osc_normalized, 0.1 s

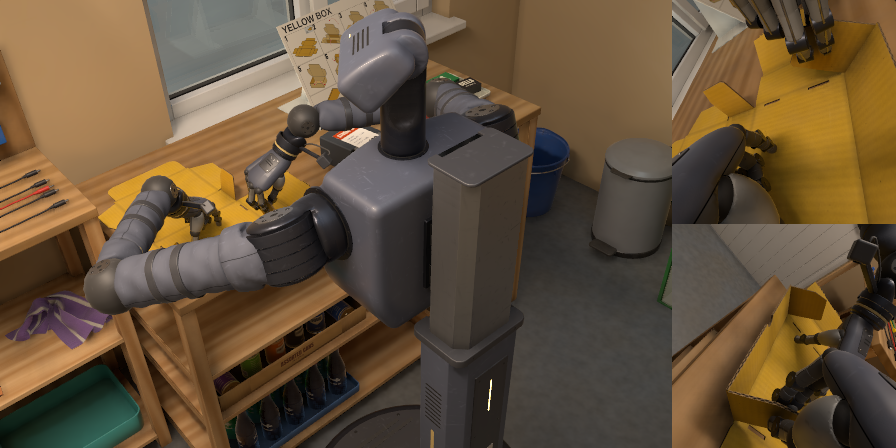R 509 1 67, 26 0 -97, -1 100 0, 0, tips 17 41 124, 25 52 125, 6 55 125, -10 40 59, -21 40 53. L 566 138 12, 1 2 -100, -48 88 1, 73, tips 15 12 123, 13 -109 122, 6 -44 74, -10 -40 66, -22 -39 60. Base. Camera -693 670 1064, 64 -46 -62, -62 -78 -6

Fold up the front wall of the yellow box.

[0.043, 0.002, -0.032, 0.002, 0.035, 0.000, 0.99, 0.000, 0.000, 0.000, 0.000, 0.000, 0.000, 0.000, 0.000, 0.000, 0.000, 0.000, 0.000, 0.000, 0.000, 0.000, 0.000, 0.000, 0.000, 0.000, 0.000, 0.000, -0.21, 0.000, 0.000, 0.000, 0.002, 0.020, 0.007, 0.000, 0.000, 0.000, 0.000, 0.000, 0.000, 0.000, 0.000, 0.000, 0.000, 0.000, 0.000]
